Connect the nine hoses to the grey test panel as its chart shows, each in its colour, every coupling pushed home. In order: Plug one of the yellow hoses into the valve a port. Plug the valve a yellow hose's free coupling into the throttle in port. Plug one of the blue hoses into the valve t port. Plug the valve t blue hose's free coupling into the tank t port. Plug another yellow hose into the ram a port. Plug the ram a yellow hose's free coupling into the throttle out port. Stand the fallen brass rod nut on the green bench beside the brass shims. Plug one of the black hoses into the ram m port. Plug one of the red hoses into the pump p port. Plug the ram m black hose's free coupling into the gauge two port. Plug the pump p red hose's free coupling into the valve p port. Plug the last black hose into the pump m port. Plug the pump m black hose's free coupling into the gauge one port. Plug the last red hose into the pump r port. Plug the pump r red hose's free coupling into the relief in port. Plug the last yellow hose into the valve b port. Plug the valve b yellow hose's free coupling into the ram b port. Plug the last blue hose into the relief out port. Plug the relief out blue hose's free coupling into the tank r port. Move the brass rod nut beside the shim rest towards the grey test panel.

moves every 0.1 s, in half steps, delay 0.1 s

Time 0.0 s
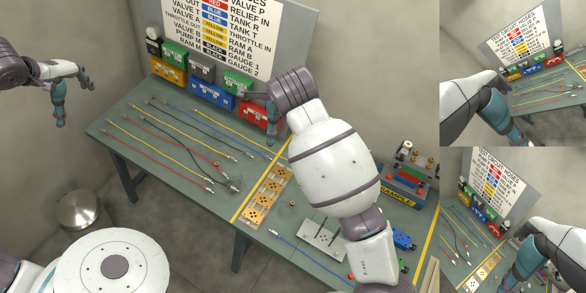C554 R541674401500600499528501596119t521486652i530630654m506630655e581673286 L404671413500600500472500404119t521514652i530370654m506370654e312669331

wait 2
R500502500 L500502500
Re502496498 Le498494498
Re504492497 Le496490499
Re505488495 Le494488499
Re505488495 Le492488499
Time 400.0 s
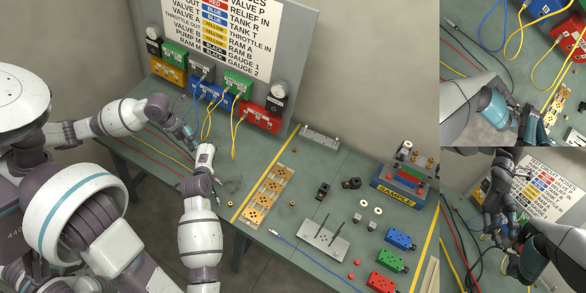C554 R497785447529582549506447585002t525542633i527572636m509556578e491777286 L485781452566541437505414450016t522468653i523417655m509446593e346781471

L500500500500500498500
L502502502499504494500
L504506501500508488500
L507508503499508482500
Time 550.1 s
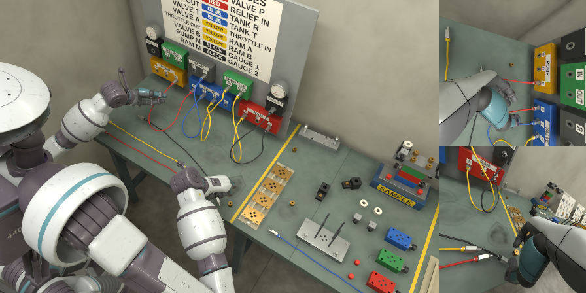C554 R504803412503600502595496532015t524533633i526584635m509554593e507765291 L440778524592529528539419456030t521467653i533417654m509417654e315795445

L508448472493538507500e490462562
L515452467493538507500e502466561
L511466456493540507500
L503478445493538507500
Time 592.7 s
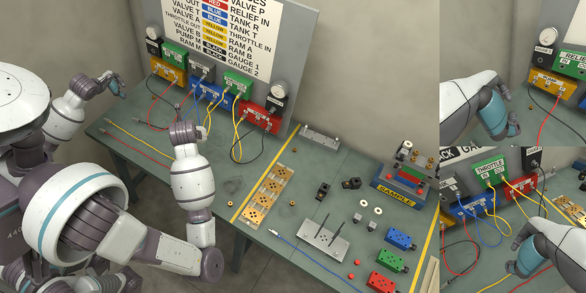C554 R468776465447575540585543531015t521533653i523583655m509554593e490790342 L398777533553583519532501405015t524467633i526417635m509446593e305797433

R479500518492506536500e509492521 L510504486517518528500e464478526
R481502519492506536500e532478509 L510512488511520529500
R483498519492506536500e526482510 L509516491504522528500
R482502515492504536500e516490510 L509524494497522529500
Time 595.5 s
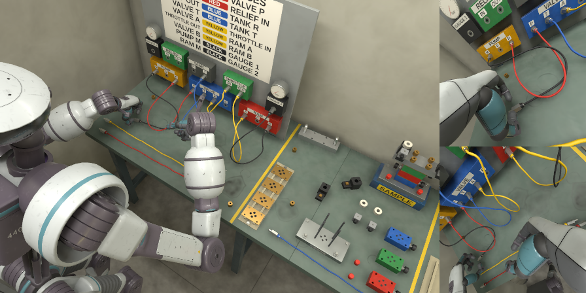C554 R457775473417540538548586514015t521533653i523583655m509554593e491788350 L404811521501600503463504407015t524467633i526417635m509446593e291785449

L498512500
L498512500
L500512500
L500512500
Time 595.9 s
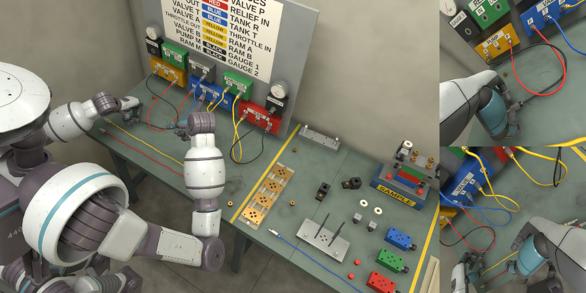C554 R457775473417540538548586514015t521533653i523583655m509554593e491788350 L404813521501600503462504408015t524467633i526417635m509446593e290785448

L500512500
L500512500
L500512500
L500512500
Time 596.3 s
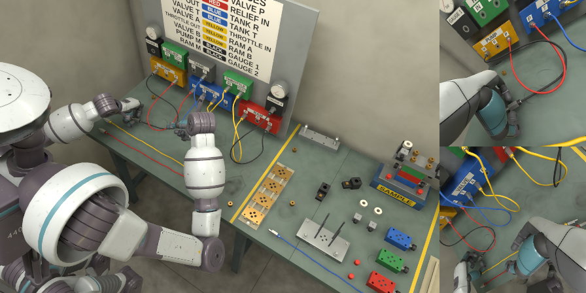C554 R457775473417540538548586514015t521533653i523583655m509554593e491788350 L404816521501600503462504408015t524467633i526417635m509446593e290785448

L502512500
L500500500
Lt501500501
hold
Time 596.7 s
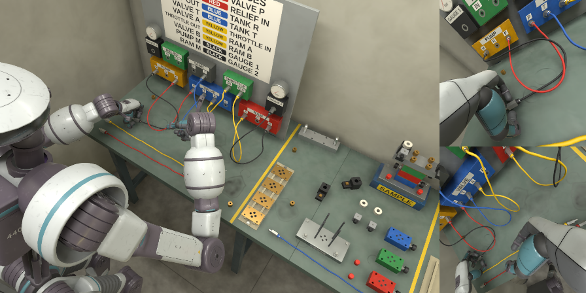C554 R457774473417540538548586514015t521533653i523583655m509554593e491788350 L404817521502600504462504408015t524467632i526417635m509446593e290786447

hold
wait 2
L502500500500502500500t500498500i500502500
Lt500495500i501505500
hold
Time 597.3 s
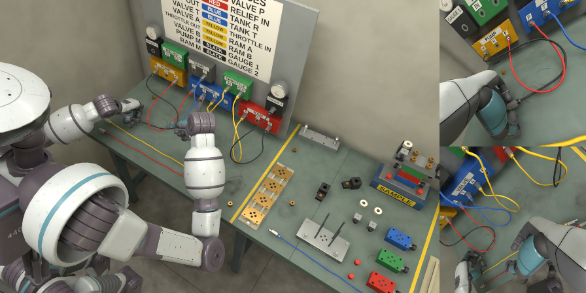C554 R457775473417540538548586514015t521533653i523583655m509554593e491788350 L404816521501600503462504408015t524466633i526417635m509446593e290785447

Li501505500
L498500500500498500500i500505500
hold
Lt500498500i500505500
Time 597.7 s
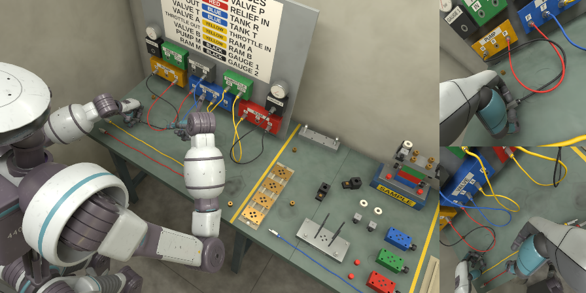C554 R457775473417540538548586514015t521533653i523583655m509554593e491788350 L404816521501600503462504408007t524462633i527423635m509446593e290785447

Lt500497500i500500501
Lt500500499i500501499
Lt501496497i501505497m500500497
Lt501493496i502509495m500501496
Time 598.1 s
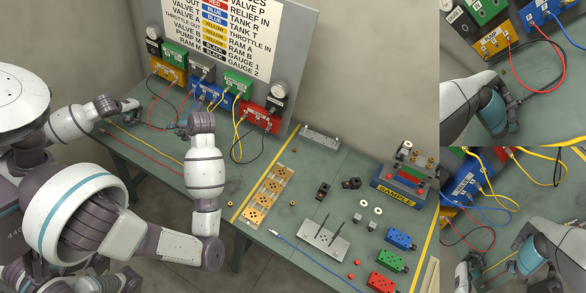C554 R457775473417540538548586514015t521533653i523583655m509554593e491788350 L404816521501600503462504408005t524461633i527425636m509446593e290785447

Lt501491497
Lt501490497i502509497m500500496
Lm500500496
Lm500500496
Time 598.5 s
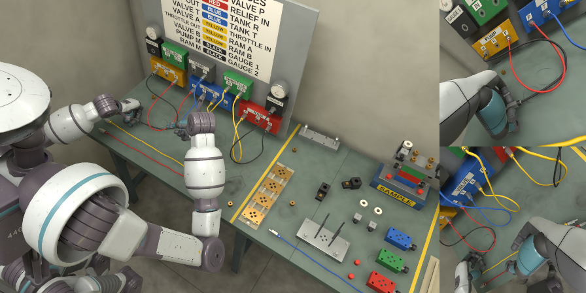C554 R457775473417540538548586514015t521533653i523583655m509554593e491788350 L404816521501600503462504408002t524460632i527427634m509447588e290786447

Li501510495m500500496
hold
Li501509496m500500496
hold
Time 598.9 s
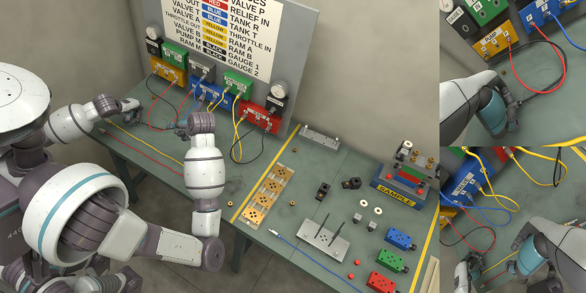C554 R457775473417540538548586514015t521533653i523583655m509554593e491788350 L404816521502600503462504408001t524458632i527428635m509446583e290785447

Lt502491497m500499497
hold
L500506500
L500498500m500499499
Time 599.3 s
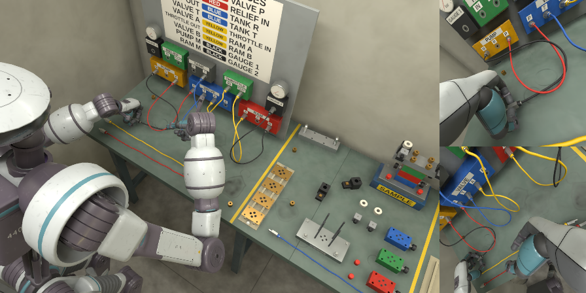C554 R457775473417540538548586514015t521533653i523583655m509554593e491788350 L404816521502600503462504408001t524458632i527428635m509445579e290785447

L500484500
L500464498500502500500
L499446496
L494450491504508497500
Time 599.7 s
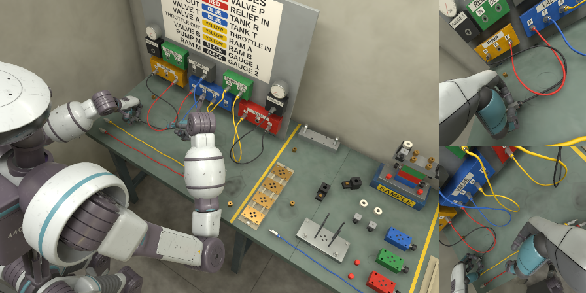C554 R457775473417540538548586514015t521533653i523583655m509554593e491788350 L404812521502600503462504408002t524458633i527428635m509444579e290785448

L490470477509516491500
L491488467512522488500
L500490462512524488500
L516484461512524486500
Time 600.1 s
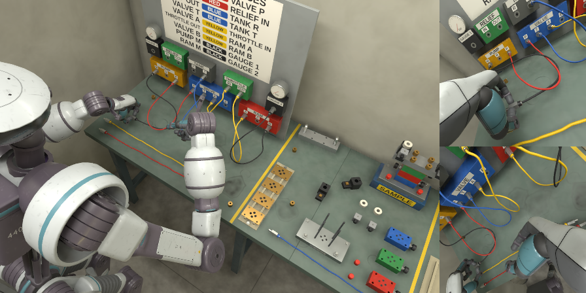C554 R457775473417540538548586514015t521533653i523583655m509554593e491788350 L403805517507599509453511413002t525458633i527428635m509444579e282781447

L528482459514526486500
L538478457514526486500e476488492
L542474459512524486500
L546472458512524486500
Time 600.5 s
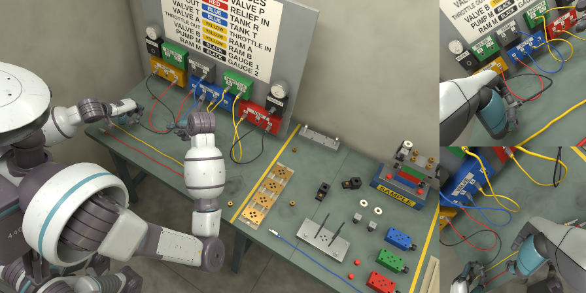C554 R458775473417540538548586514015t521533653i523583655m509554593e491788350 L410800508520596517437526427002t525458633i527428635m509444579e276779444

L548472456512526486500
R492504503 L550470458512526486500
R478510512 L550472458512524486500
R461518522 L548472458512524486500
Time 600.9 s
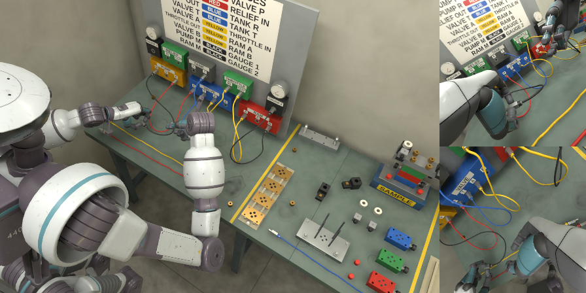C554 R456775473417540538548586514015t521533653i523583655m509554593e491788350 L421794499532592521428539442002t525458633i527428635m509444579e275778444

R447524533 L548472458512526486500
R443526534 L545472462512524486500
R453522526 L536480470508518489500
R472512515500500498500 L523486480505512493500
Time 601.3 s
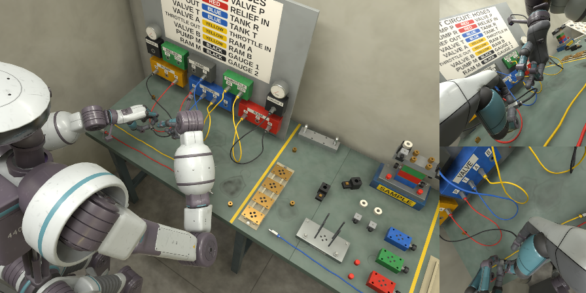C554 R445780480417540538548586514015t521533653i523583655m509554593e485791355 L432788490545586523424550459002t525458633i527428635m509444579e277779446

R489504506 L511492492503506495500
R498500500500500500500 L504498499
hold
R500500500
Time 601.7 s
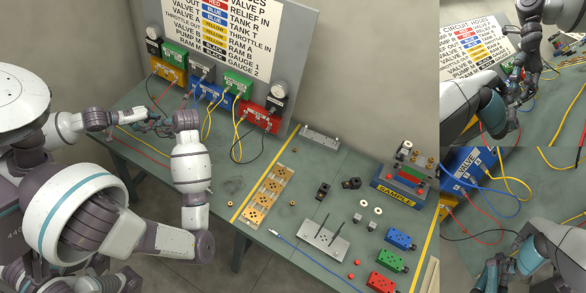C554 R443781481417541538549586514015t521533653i523583655m509554593e483792357 L434786489548585523424553463002t525458633i527428635m509444579e278778447

hold
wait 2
R498500500
R492506499505502503500
R486514498507502507500
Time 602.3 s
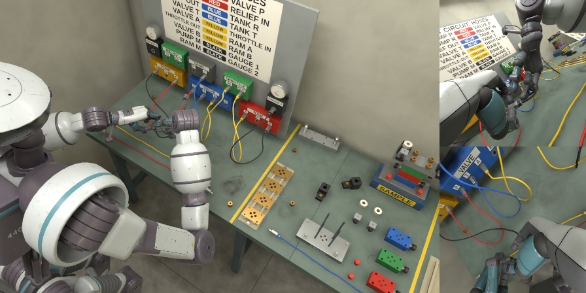C554 R443781481417540538549586514015t521533653i523583655m509554593e483792357 L434786489548585523424553463002t525458633i527428635m509444579e278778447

R478520500509502507500
R474518504511502506500
R473516506507502505500
R477510508
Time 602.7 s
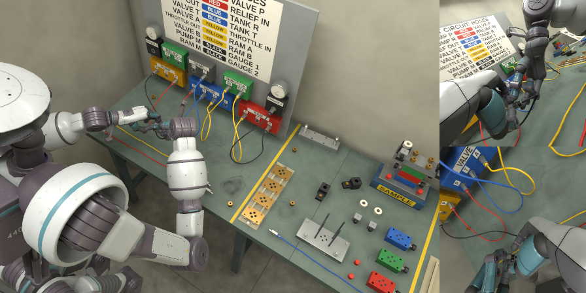C554 R438785481415534541544587520015t521533653i523583655m509554593e478795352 L434786489548585523424553463002t524458633i527428635m509444579e278778447

R485506506 L500500500
Rm499500500
hold
hold
hold
